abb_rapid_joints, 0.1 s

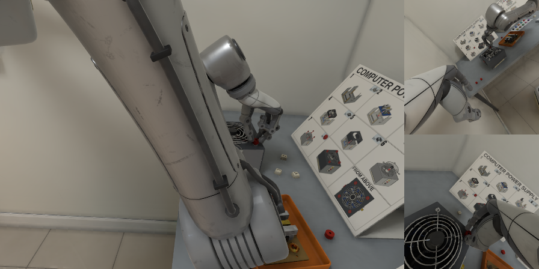R joints 13 22 -41 113 -15 -101 78, 538 -214 113, 4 -3 -100, 80 -60 5, 9, tips 16 36 134, 26 62 135, 7 61 135, -11 47 61. L joints 25 74 -34 135 71 -56 5, 497 256 272, 0 0 -100, -56 83 0, 31, tips 13 -18 134, 16 -84 136, 7 -47 80, -11 -43 71. Torso joints 849. Base. Camera -1 -447 438, 69 52 -50, 63 -77 7
T_ROB_R: MoveAbsJ [12.8,22.1,-40.5,112.6,-14.6,-100.5,78.3], vmax, fine, tool0;
T_ROB_R: g_MoveTo 9.1;
T_ROB_R: Set_thumb [16.2,36.0,133.8];
T_ROB_R: Set_index [25.8,61.9,135.3];
T_ROB_R: Set_middle [6.5,60.8,134.9];
T_ROB_R: Set_ring [-10.6,47.0,60.6];
T_ROB_L: MoveAbsJ [25.0,73.6,-34.0,135.4,70.9,-56.0,4.9], vmax, fine, tool0;
T_ROB_L: g_MoveTo 31.5;
T_ROB_L: Set_thumb [13.2,-17.8,134.4];
T_ROB_L: Set_index [16.3,-84.1,135.8];
T_ROB_L: Set_middle [6.9,-46.8,79.9];
T_ROB_L: Set_ring [-10.8,-43.5,71.4];
Set_torso [848.7];
Set_base [0.0,0.0,0.0];

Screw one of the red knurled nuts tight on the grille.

T_ROB_R: MoveAbsJ [11.6,31.5,-42.0,118.0,-4.9,-85.9,65.6], vmax, fine, tool0;
T_ROB_R: g_MoveTo 10.0;
T_ROB_R: Set_thumb [16.2,35.2,133.7];
T_ROB_R: Set_index [25.1,61.7,135.5];
T_ROB_R: Set_middle [6.6,61.2,134.7];
T_ROB_R: Set_ring [-10.6,47.6,60.1];
T_ROB_L: MoveAbsJ [25.1,73.6,-34.0,135.4,70.9,-56.1,5.0], vmax, fine, tool0;
T_ROB_L: g_MoveTo 31.4;
T_ROB_L: Set_thumb [13.1,-17.8,134.5];
T_ROB_L: Set_index [16.3,-84.0,135.8];
T_ROB_L: Set_middle [6.9,-47.0,80.0];
T_ROB_L: Set_ring [-10.8,-43.5,71.6];
